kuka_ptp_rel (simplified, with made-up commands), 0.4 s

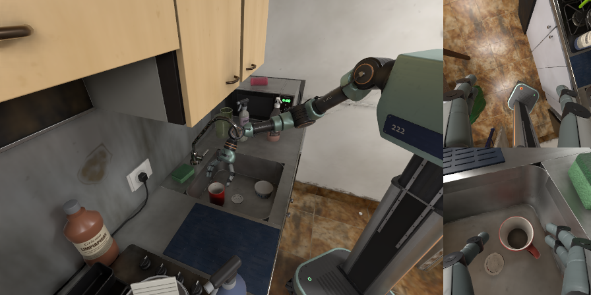R joints 7 42 71 -106 57 -146, 556 -458 141, 54 34 -77, 53 -85 0, 94, tips 0 -56 145, 12 55 147, -12 55 147. L joints 27 125 143 -62 75 -21, 327 330 543, 25 9 -96, 42 -91 2, 126, tips 0 75 145, 12 -74 147, -12 -74 147. Torso joints 818. Camera 787 232 813, -29 -78 -56, -93 36 -3

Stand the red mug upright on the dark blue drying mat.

R: PTP_REL {A1 2.78, A2 -3.99, A3 -6.57, A4 -1.50, A5 -1.08, A6 -5.16}
R: GRIP(94.1)
L: PTP_REL {A1 -0.12, A2 0.10, A3 -0.06, A4 0.02, A5 -0.12, A6 -0.06}
